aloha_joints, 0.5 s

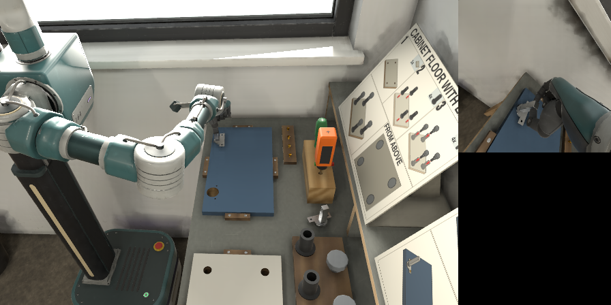R joints 84 17 -100 100 87 -42 -16, 435 171 75, 9 1 -100, -11 99 0, 5, tips 18 32 107, 18 60 108, 6 45 63, -10 43 56, -22 41 51. Torso joints 687. Base. Camera 608 -721 851, -11 70 -70, 99 10 -6
[1.475, 0.290, -1.746, 1.744, 1.514, -0.740, -0.273, 0.05, 0.018, 0.032, 0.107, 0.018, 0.060, 0.108, 0.006, 0.045, 0.063, -0.010, 0.043, 0.056, -0.022, 0.041, 0.051, 0.687, 0.000, 0.000, 0.000]

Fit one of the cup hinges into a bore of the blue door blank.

[1.482, 0.287, -1.759, 1.759, 1.455, -0.732, -0.193, 0.00, 0.017, 0.038, 0.104, 0.020, 0.050, 0.103, 0.006, 0.044, 0.064, -0.010, 0.043, 0.056, -0.021, 0.041, 0.051, 0.687, 0.000, 0.000, 0.000]
